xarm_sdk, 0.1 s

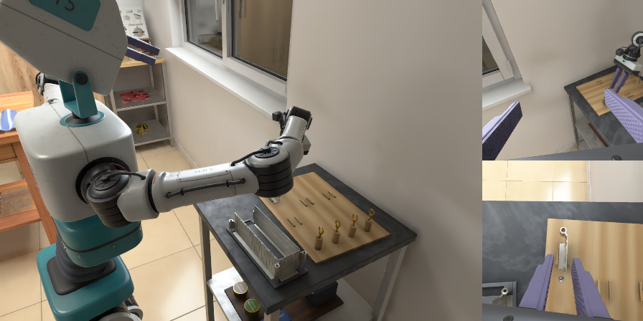R 581 -156 123, 11 37 -92, 95 -30 -1, 28. L 377 251 464, 78 -46 -42, -51 -86 -1, 128. Base. Camera -84 -820 719, 53 68 -50, 79 -61 0
right.set_servo_cartesian([580.5, -155.9, 123.0, -179.5, -22.5, 72.1])
right.set_gripper_position(188)
left.set_servo_cartesian([376.8, 250.9, 463.7, -178.3, -65.4, -32.4])
left.set_gripper_position(850)
base.move(0.0, 0.0, 0.0)

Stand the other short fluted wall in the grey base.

right.set_servo_cartesian([591.5, -142.1, 121.5, -180.2, -22.8, 76.8])
left.set_servo_cartesian([376.5, 250.7, 463.9, -178.4, -65.4, -32.4])
